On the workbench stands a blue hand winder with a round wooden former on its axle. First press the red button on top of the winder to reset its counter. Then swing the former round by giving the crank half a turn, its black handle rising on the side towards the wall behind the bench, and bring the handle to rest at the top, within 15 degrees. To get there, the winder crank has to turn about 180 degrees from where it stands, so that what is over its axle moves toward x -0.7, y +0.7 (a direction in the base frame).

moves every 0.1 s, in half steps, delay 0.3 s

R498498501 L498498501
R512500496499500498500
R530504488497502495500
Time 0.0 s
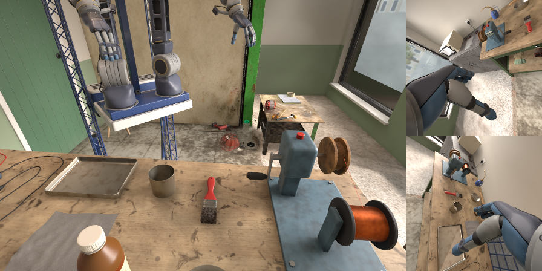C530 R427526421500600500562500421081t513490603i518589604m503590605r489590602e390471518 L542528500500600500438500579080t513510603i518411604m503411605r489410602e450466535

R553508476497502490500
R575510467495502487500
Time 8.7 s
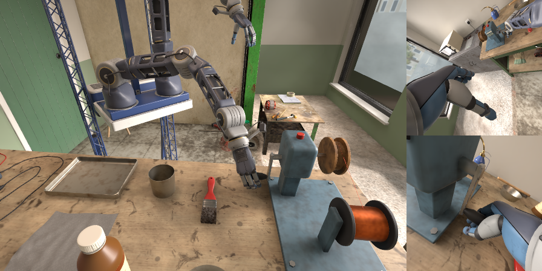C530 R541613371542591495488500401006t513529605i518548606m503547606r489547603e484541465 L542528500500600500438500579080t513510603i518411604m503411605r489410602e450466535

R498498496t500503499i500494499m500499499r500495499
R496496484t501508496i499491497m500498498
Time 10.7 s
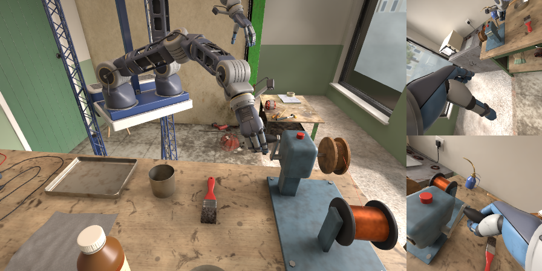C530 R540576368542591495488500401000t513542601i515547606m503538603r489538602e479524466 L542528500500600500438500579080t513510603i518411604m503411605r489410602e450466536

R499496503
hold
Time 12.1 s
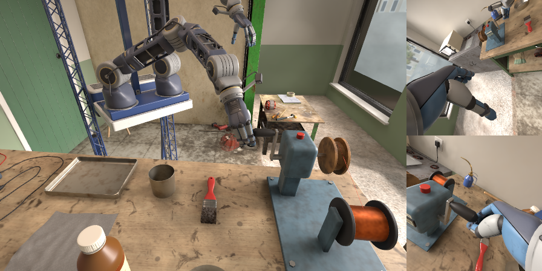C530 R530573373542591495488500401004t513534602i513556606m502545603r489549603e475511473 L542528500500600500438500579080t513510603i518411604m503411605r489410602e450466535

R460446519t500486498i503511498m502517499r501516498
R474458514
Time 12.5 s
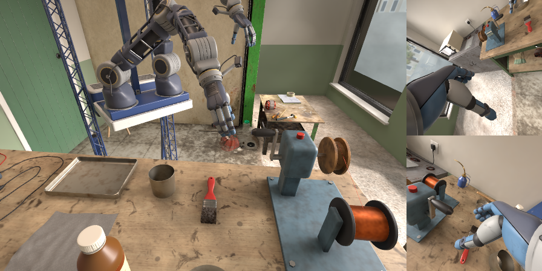C530 R517561377542591495488500401079t513494604i516588604m502584607r489586603e467499479 L542528500500600500438500579080t513510603i518411604m503411605r489410602e450466535

Rt500499500
R498498501
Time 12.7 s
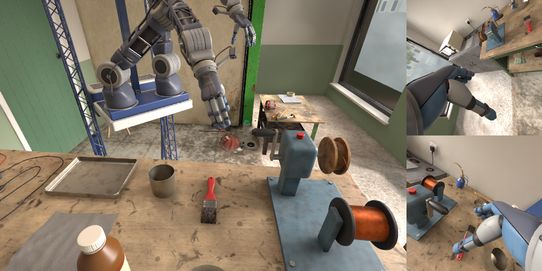C530 R515557379542591495488500401081t513491603i517586605m503589605r490589602e466497481 L542528500500600500438500579080t513510603i518411604m503411605r489410602e450466535

hold
hold
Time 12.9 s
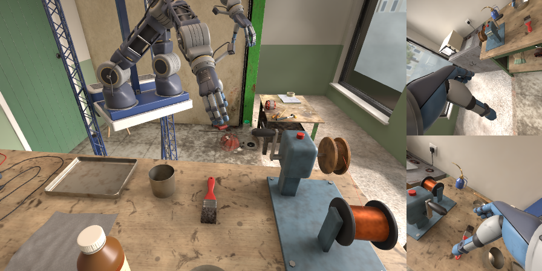C530 R514556379542591495488500401081t513490603i517586605m503589605r490590602e465496481 L542528499500600500438500579080t513510603i518411604m503411605r489410602e450466535

hold
hold
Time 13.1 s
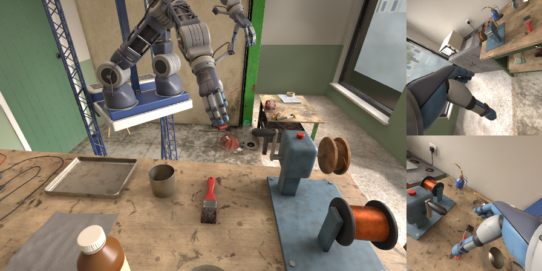C530 R514556379542591495488500401081t513489603i517586605m503589605r490590602e465496481 L542528499500600500438500579080t513510603i518411604m503411605r489410602e450466535

hold
hold
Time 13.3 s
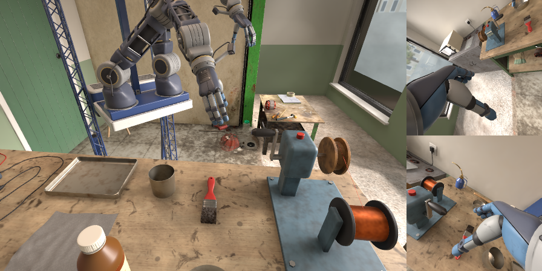C530 R514556379542591495488500401081t513489603i517586605m503589605r490590602e465496481 L542528500500600500438500579080t513510603i518411604m503411605r489410602e450466535

hold
hold
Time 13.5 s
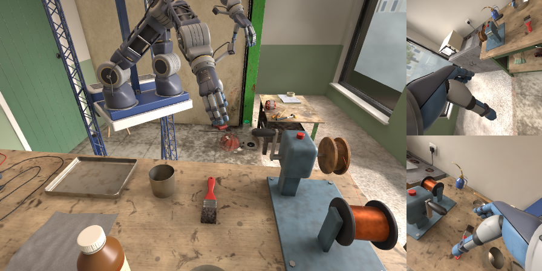C530 R514556379542591495488500401081t513489603i517586605m503589605r490590602e465496481 L542528500500600500438500579080t513510603i518411604m503411605r489410602e450466535

hold
hold
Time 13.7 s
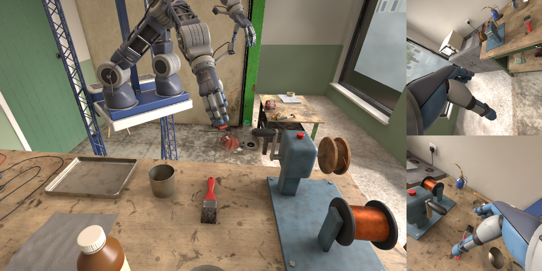C530 R514556379542591495488500401081t513489603i517586605m503589605r490590602e466496481 L542528500500600500438500579080t513510603i518411604m503411605r489410602e450466535

done
